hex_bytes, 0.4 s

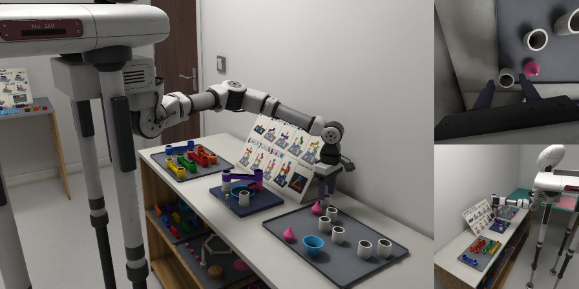R 372 602 1096, 0 100 0, -73 0 -68, 52. Base. Camera 662, -1 35 94, 100 2 0

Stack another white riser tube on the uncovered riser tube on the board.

7F580190180080080086D800800800
